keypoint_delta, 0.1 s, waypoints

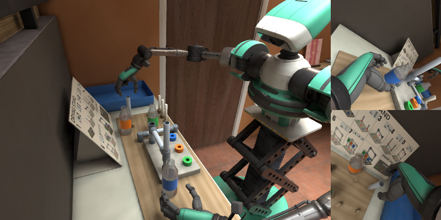R -191 459 958, 1 100 1, -94 1 -34, 62, tips 15 8 124, 24 86 126, 6 85 125, -10 40 66, -21 39 60. L 41 549 422, -35 8 93, 94 0 35, 68, tips 15 -5 124, 21 -88 125, 3 -88 125, -13 -88 122, -27 -91 109. Camera 639, 0 51 86, 100 -1 0

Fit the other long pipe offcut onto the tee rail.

R501501499494500498503499502t500499500i500500500m500499501r500500500l500500500 L500500500504500501496500498t500500500i500500500m500500500r500500500l500500500
